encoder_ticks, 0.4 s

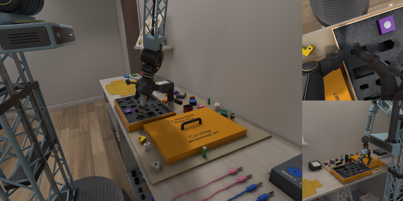R joints 11 65 16 123 -44 16 -36, 441 54 861, -29 7 -95, 19 98 1, 28, tips 0 -27 176, 30 124 157, 0 24 178, -30 122 159. Torso joints 757. Base. Camera 353 -745 1242, 17 91 -39, 97 -22 -9
2172,2784,2226,3443,1544,2226,1636,28,0,-27,176,30,124,157,0,24,178,-30,122,159,757,0,0,2048

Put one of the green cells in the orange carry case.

2298,2765,2187,3414,1636,2153,1721,22,0,-25,176,30,123,158,0,21,177,-30,124,158,757,0,0,2048
